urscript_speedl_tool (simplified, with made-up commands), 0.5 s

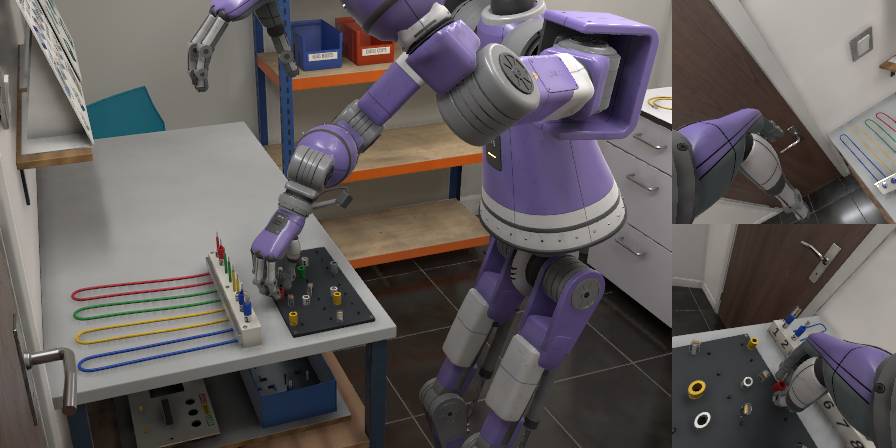R -106 750 1237, 0 100 0, -66 0 -76, 17, tips 15 31 125, 24 63 126, 6 62 125, -10 40 66. L -113 277 968, 0 100 0, 94 0 35, 96, tips 15 12 123, 21 -106 124, 4 -106 125, -13 -107 122. Base. Camera 773, 0 45 89, 100 1 0

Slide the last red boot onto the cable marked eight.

right: speedl(in_tool([-0.001, 0.000, 0.005, 0.00, 0.00, 0.00]), a=5)
right: rq_move(236)
right: set_thumb([0.000, 0.013, 0.000])
right: set_index([0.000, -0.013, 0.000])
right: set_middle([0.000, -0.011, 0.000])
right: set_ring([0.000, 0.000, 0.000])
left: speedl(in_tool([0.000, 0.000, 0.000, 0.00, 0.00, 0.00]), a=5)
left: rq_move(0)
left: set_thumb([0.000, 0.000, 0.000])
left: set_index([0.000, 0.000, 0.000])
left: set_middle([0.000, 0.000, 0.000])
left: set_ring([0.000, 0.000, 0.000])
set_base([0.000, 0.000, 0.000])
